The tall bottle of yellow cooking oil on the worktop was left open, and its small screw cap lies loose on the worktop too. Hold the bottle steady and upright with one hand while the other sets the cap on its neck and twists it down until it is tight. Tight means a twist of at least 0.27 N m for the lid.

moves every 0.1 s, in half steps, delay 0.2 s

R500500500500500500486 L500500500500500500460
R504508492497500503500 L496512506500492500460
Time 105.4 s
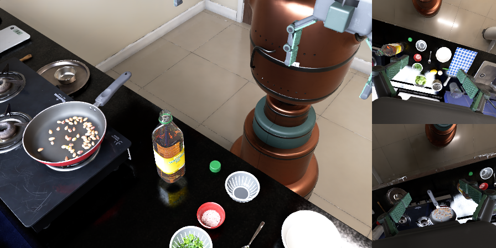C547 R477619490500600500575500434138e491578573 L562605376500600500575500433138e614574439

R510522480492500507500 L485530513500480500460e525490500
R519542460485500513500e489512512 L474560523500462500460e542486495
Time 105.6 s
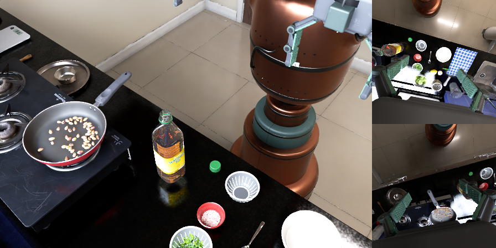C547 R476620490500600500575500433135e491578573 L562605376500600500575500434134e614574439

R526560443477498520500e483518512 L462586533500446500460e548492487
R531572431472498524500 L451606539500434500460e546500481
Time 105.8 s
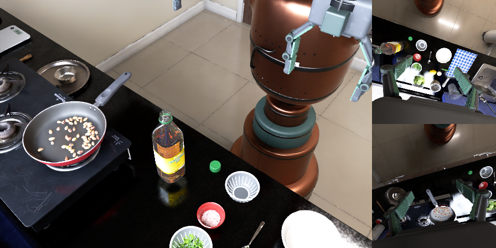C547 R477622488498600497575500433124e490578573 L560608377500600500579500439118e615574439

R531576425470498524500 L448612542501430502460e536508474
R533578425470498524500 L447612544501428502463e526518469
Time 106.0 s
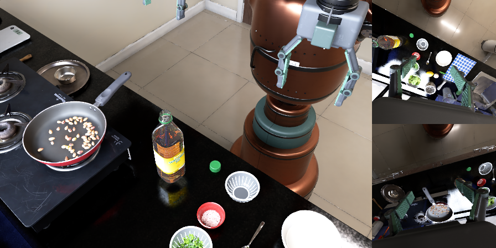C547 R480628483491599491575500434124e489580574 L557616380501600500589499454100e619573438

R533578425468498525500 L448612546501428502500e516526464
R534578424468498525500 L447614544501428502500e506532460
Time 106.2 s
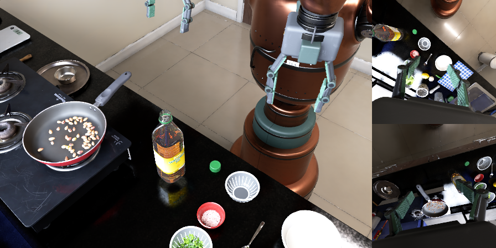C547 R482635476483597482575501434124e488580574 L552626384501600500597499474081e623573436

R533578425468498525500 L446614542499428503500e497538459
R533580426467498523500 L450614541499428503500e489536466
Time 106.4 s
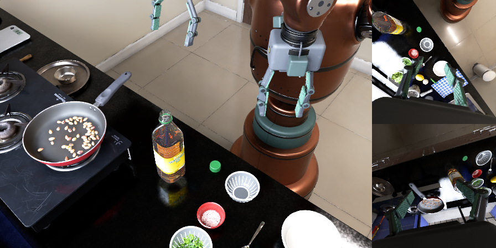C547 R485642469476593473575500434124e488580573 L547637388501600500600499496063e624575433

R533580426468498525500 L452614541501428502500e480538469
R533578425470498524500 L454616540501428502500e469530483
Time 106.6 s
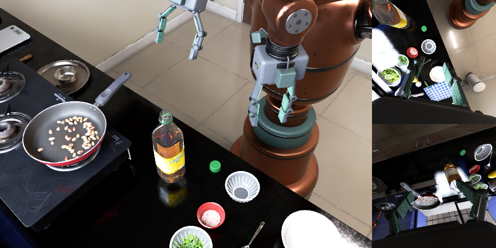C547 R488649462469588465576500434124e489580571 L542647392501600500598500518058e624578430

R531578425470496524500 L457620537501428502500e461526489
R526580424470498524500 L462622531501428502500e460532487
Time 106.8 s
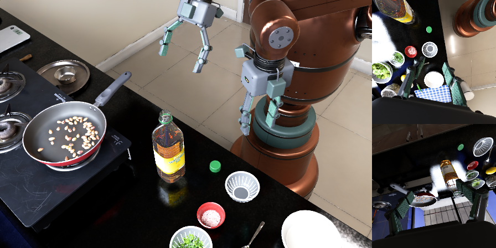C547 R491656456463582456576500435124e490579566 L538657395501600500592500539058e622582427

R522580426468498525500 L465624528501428502500e456534489
R518582425469498527500e535520367 L470626524501428502500e452532494
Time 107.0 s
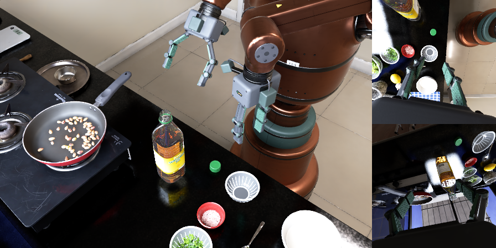C547 R493663449457575449576500435124e493577559 L534668399500600500581500558058e618584426

R513582422469498527500e525544362 L475628521500428500500e446528502
R505576429472498524500e516558371 L482618516500434500500e447526506
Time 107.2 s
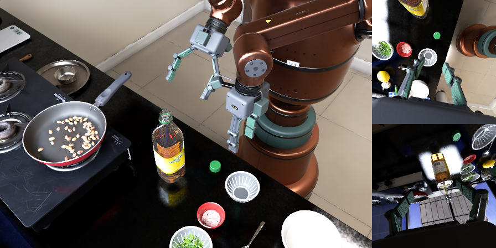C547 R495670443452566443576500436124e497576548 L531679401500600500566500575058e614587425

R499566437475498521500e511564389 L487606512500442500500
R493550452478498517500e505558417 L494580506499454503500
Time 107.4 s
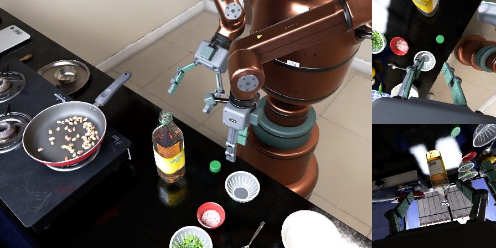C547 R496678436447557437577500436124e500579536 L529690403501600500548499588058e610590425

R491536465483498514500e502548441 L499560503499466503500
R489522480 L501536502498480501500
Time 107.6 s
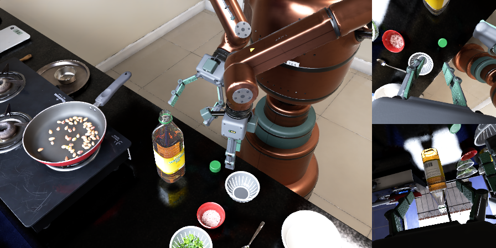C547 R496683430445550433577500437124e501584526 L528700404501600501532499595058e605592426

R493510492495500504500 L501518502500490500500
hold
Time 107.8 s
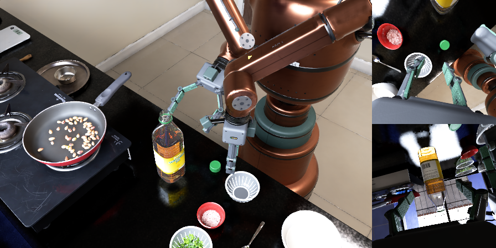C547 R495687428443544430578500437124e501589520 L528705404500600500523500597058e602594426

hold
hold
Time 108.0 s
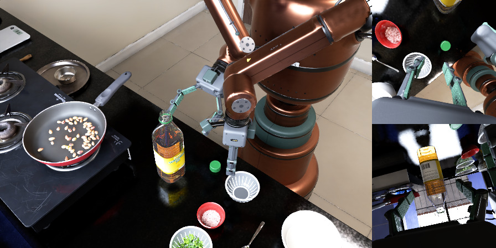C547 R494687427443543430578500437124e501591518 L528706404500600500520500598058e601595426

hold
hold
hold
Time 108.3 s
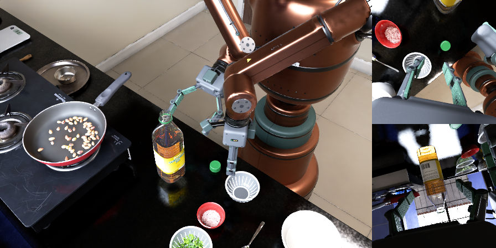C547 R494687427443543430578500437124e501591518 L528706404500600500520500598058e601595426

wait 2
R489508487
R476516472
R456530449
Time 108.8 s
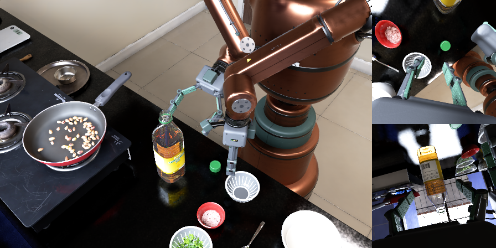C547 R494687427443543430578500437124e501591518 L528706404500600500520500598058e601595426

R444538436
R443538434
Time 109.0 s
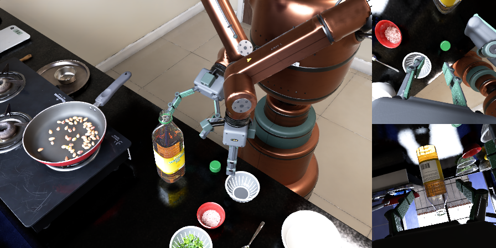C547 R492689424443543430577500437124e500592517 L528706404500600500520500598058e601595426

R450534442
R463524455e499532477
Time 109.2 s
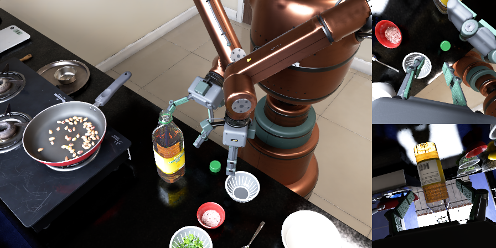C547 R487693418443543430577500437124e499596515 L528706404500600500520500598058e601595426

R473516469
R484508484
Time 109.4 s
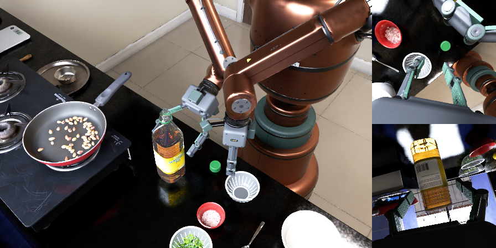C547 R482696413443543430577500437124e498601513 L528706404500600500520500598058e601595426

hold
hold
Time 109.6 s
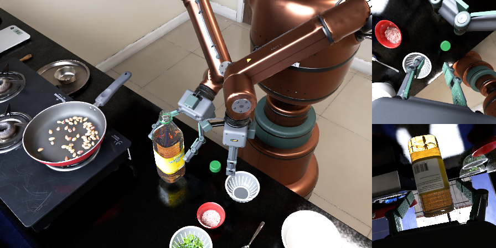C547 R480697410443543430577500437124e498603511 L528706404500600500520500598058e601595426

hold
hold
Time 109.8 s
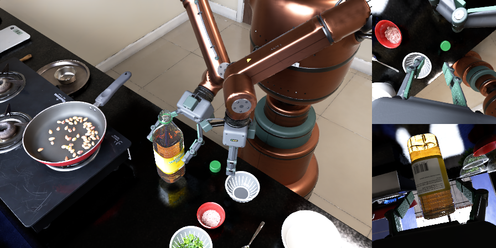C547 R479697410443543430578500437124e498603511 L528706404500600500520500598058e601595426

R500500500500500500460
R500500500500500500460
R500500500500500500460
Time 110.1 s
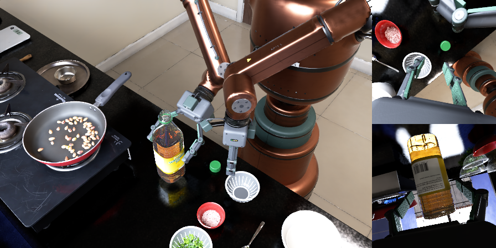C547 R480697410443543430578500437124e498603511 L528706404500600500520500598058e601595426

R502500499500500500460
R503498501500500500462
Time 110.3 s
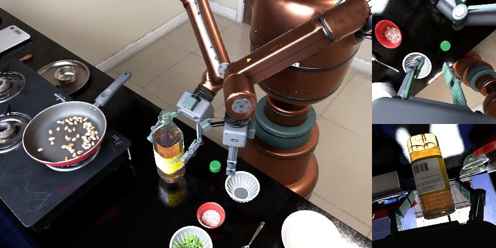C547 R479697410443543430578500437116e498604511 L528706404500600500520500598058e601595426

hold
R501498502
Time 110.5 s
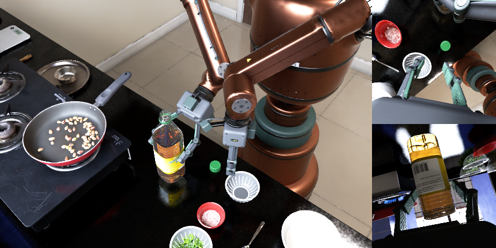C547 R480698410443543430578500437099e498604511 L528706404500600500520500598058e601595426

hold
hold
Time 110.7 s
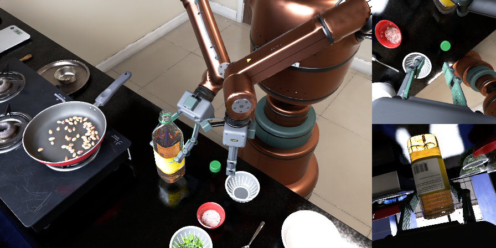C547 R480697410443543430578500437081e498603511 L528706404500600500520500598058e601595426

hold
R500496500
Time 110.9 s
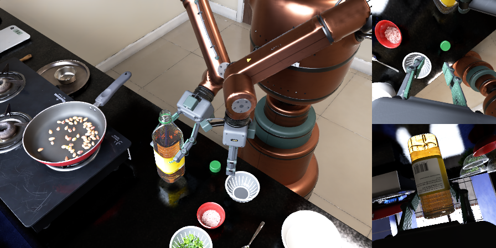C547 R480697410443543430577500437078e498603511 L528706404500600500520500598058e601595426

R500482500
R503468501498500501497
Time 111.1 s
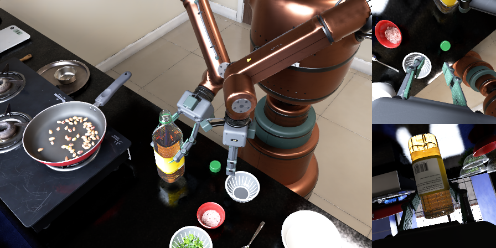C547 R480697410443543430578500437076e498603511 L528706404500600500520500598058e601595426

R506460513498500501500
R512466532
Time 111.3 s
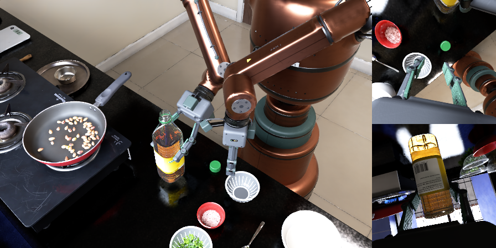C547 R480697410443543430578500437076e498603511 L528706404500600500520500598058e601595426

R522480562
R530490587
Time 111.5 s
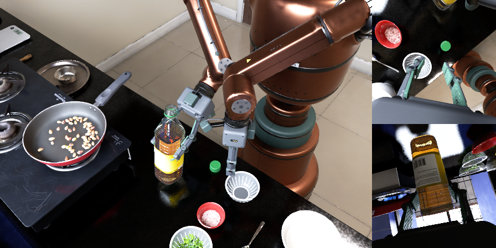C547 R480694411443543430578500437075e498601512 L528706404500600500520500598058e601595426

R537494602
R538492605e494472535 L497500505
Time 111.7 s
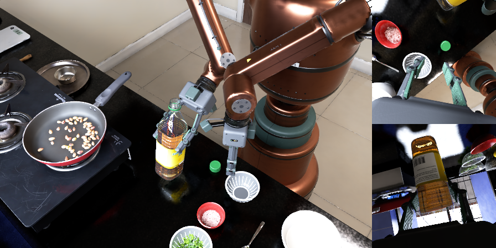C547 R482693416443543430578500437075e497599515 L528706404500600500520500598058e601595426

R533494590e498476528 L476508524
R523500566e499484517 L453522544
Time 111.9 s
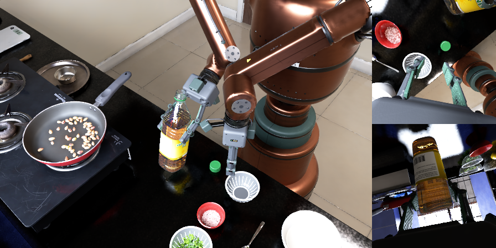C547 R485692425443542429578500437075e496596519 L528706404500600500520500598058e601595426

R514512537e498502501 L440550555
R505526517e496516489 L443574552
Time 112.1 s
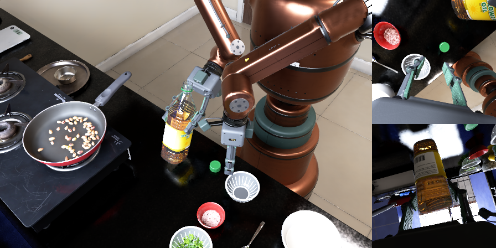C547 R488692433443542429578500437075e495594522 L525707406500600500520499598058e600595427

R501534508e498522482 L463582535
R499540503 L480570517e459536511
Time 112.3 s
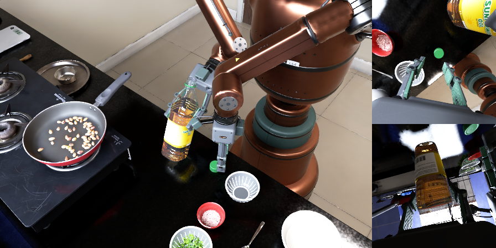C547 R489692436443541429578499437075e495593523 L520712411501600500520500598058e595597429

R497530503 L492544502
hold
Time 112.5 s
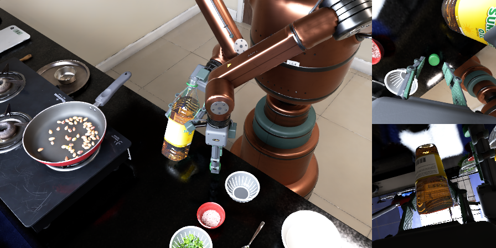C547 R490694436443541429578499437076e495594522 L517719414501600500520500598058e589602430

R497514503
hold
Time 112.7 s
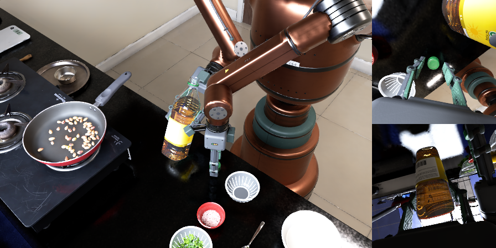C547 R490695436443541429578499437076e495596520 L516723414501600500520500598058e587604431

hold
R496514501503500501496
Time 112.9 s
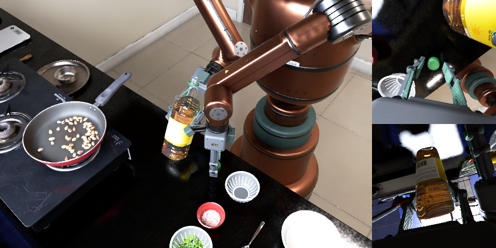C547 R490696436443542429578499437075e495596520 L516723414500600500520500598058e586605431

R496510501503500501504
hold
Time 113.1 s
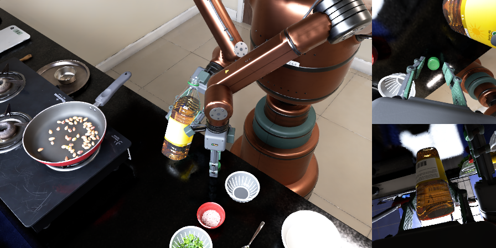C547 R490696436443542429578499437075e495596520 L516723414500600500520500598058e586605431

hold
R497506503504502499500
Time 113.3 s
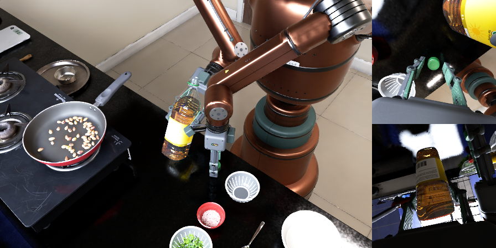C547 R490696436443541429578499437074e495596520 L516723414500600500520500598058e586605431

R495492504507502496500
R495478504512502492500
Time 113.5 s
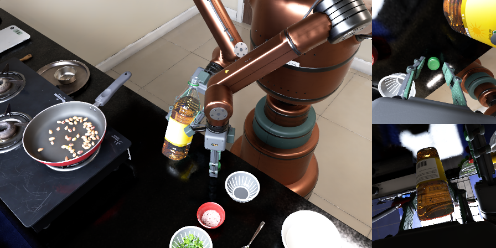C547 R490696436443541429578499437073e495596520 L516723414500600500520500598058e586605431

R494472502521500487500
R500472500526500481500
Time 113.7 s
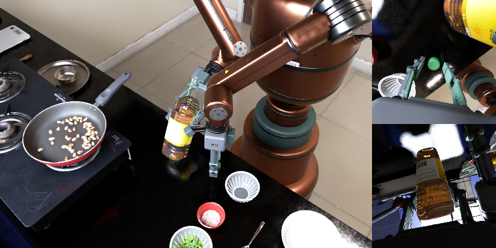C547 R489696437443544430578499437073e495596521 L516723414500600500520500598058e587605431

R502482499530500476500
R501492497531500473500
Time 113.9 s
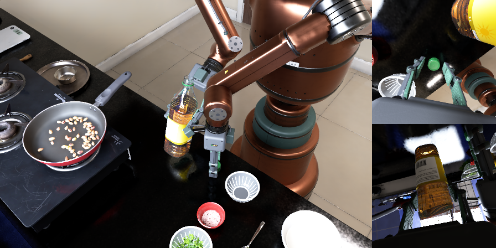C547 R489694437445551434577501437073e495592524 L516723414500600500520500598058e586605431

R501496496529500474500e492488528
R501498496526500475500e474510525
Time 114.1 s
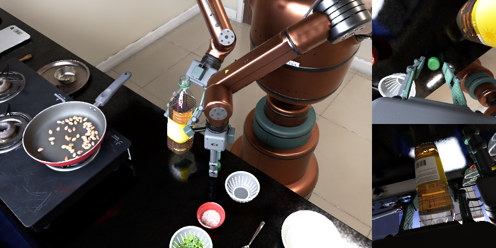C547 R489693437450562440577501436073e496587528 L516723414500600500520500598058e587604431

R501500497521498481500
R502502499516498484500
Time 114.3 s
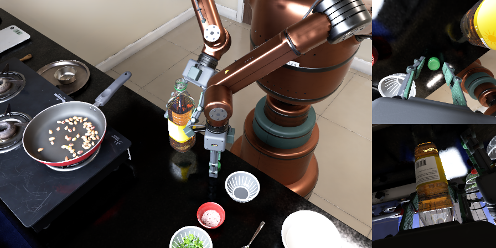C547 R489693436455571447577501436073e496586530 L516723414500600500520500598058e587604431

hold
hold
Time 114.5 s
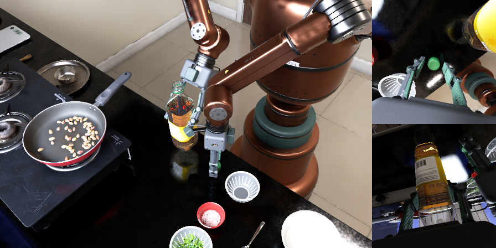C547 R489693436460577451577500437073e494587532 L516723414500600500520500598058e587604431

hold
hold
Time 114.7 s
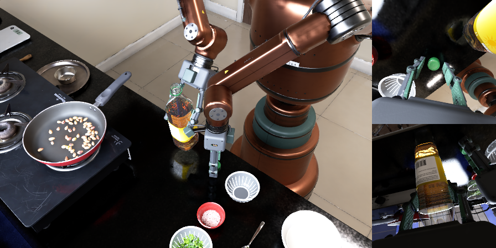C547 R489694436462580453578500437073e492589533 L516723414500600500520500598058e587604431

R503494501502500499500
hold
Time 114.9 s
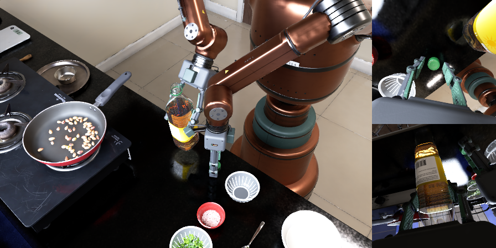C547 R489694436462579453578500437073e492589533 L516723414500600500520500598058e587604431

R503494501
hold
